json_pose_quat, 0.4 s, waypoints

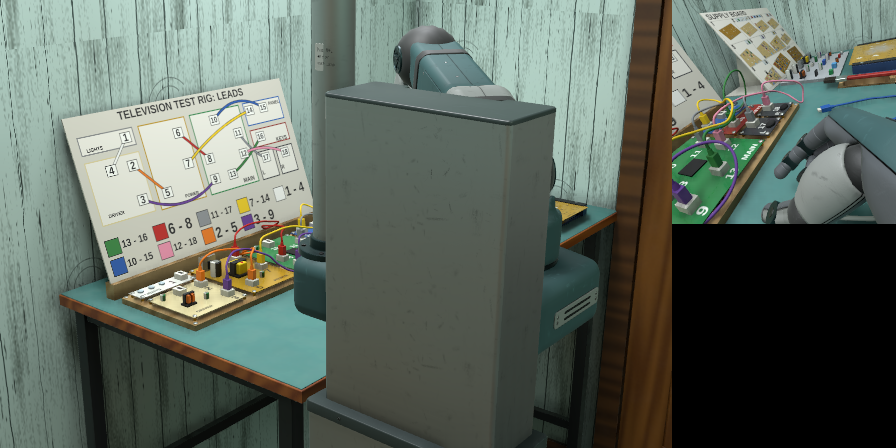R 432 544 51, -7 82 -56, 100 8 0, 14, tips 9 26 124, 15 66 126, 6 44 74. Base. Camera -927 -566 698, 73 61 -31, 65 -76 0
{"arm": {"position": [0.432, 0.544, 0.051], "rotation": [0.344, -0.598, -0.650, -0.317], "gripper": 0.014, "thumb": [0.009, 0.026, 0.124], "index": [0.015, 0.066, 0.126], "middle": [0.006, 0.044, 0.074]}, "base": [0.000, 0.000, 0.000]}

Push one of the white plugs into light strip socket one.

{"arm": {"position": [0.435, 0.538, 0.047], "rotation": [0.343, -0.601, -0.648, -0.318], "gripper": 0.012, "thumb": [0.015, 0.028, 0.125]}}
